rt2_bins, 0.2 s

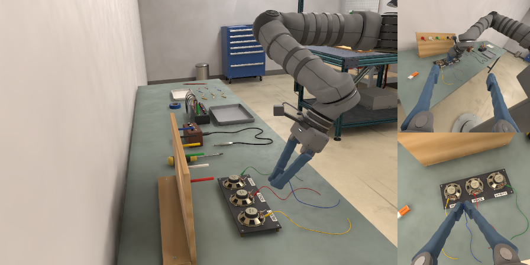R 546 -240 92, 42 -29 -86, -55 -83 1, 4. L 392 79 296, 16 -94 -29, -97 -20 11, 124. Camera 1100 206 505, -55 -75 -37, -79 61 -6

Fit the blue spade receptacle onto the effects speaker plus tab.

0 112 100 130 129 131 145 254 128 128 128 128 128 128 0
